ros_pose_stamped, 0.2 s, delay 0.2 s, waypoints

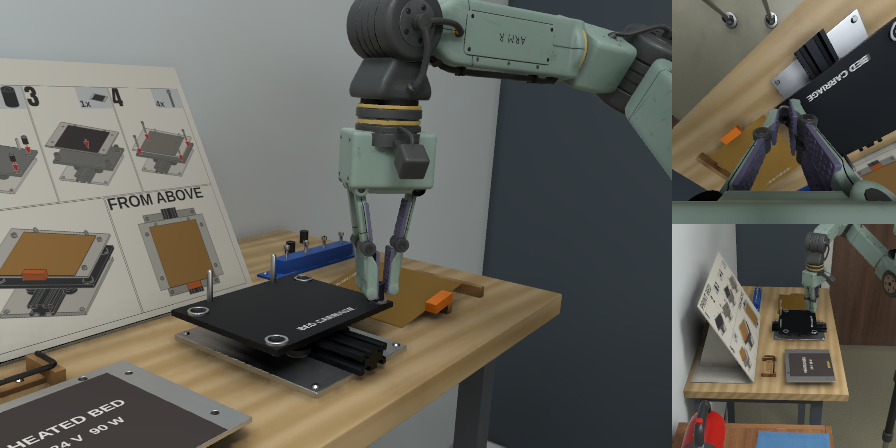R 456 246 66, -1 0 -100, 0 100 0, 12. Base. Camera -158 447 259, 95 -24 -21, -23 -97 5
pose: {position: {x: 0.4557, y: 0.2463, z: 0.0662}, orientation: {x: 0.000, y: -1.000, z: 0.000, w: 0.003}}
gripper: {position: 0.0118}
base: {forward: 0.0000, left: 0.0000, turn_left: 0.000}

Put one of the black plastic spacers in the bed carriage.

pose: {position: {x: 0.4556, y: 0.2463, z: 0.0652}, orientation: {x: 0.000, y: -1.000, z: 0.001, w: 0.003}}
gripper: {position: 0.0230}
base: {forward: -0.0002, left: 0.0001, turn_left: 0.000}
